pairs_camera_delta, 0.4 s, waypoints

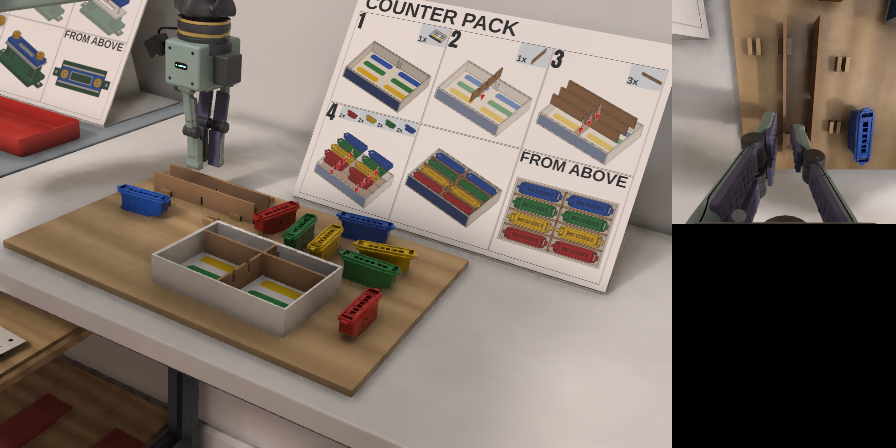R -174 -92 960, -10 90 43, -48 33 -81, 14. Camera 1236, 10 -90 -43

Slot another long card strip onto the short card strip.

position x=-2 y=+21 z=+9 rotation rx=+0.4 ry=+0.0 rz=+0.0
